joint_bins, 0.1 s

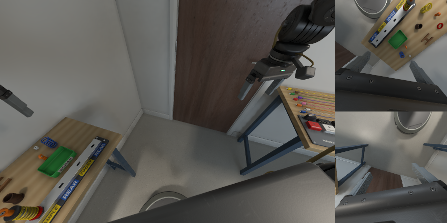R joints -11 137 18 126 -60 37 148, 377 -415 304, 0 0 -100, 0 100 0, 110. L joints 152 45 -137 111 -78 37 143, 443 390 325, 0 0 -100, 0 100 0, 110. Torso joints 740. Base. Camera 127 -19 584, 64 -15 -75, -23 -97 0

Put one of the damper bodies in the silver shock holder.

128 128 128 128 128 128 128 255 128 128 128 128 128 128 127 255 128 128 128 140
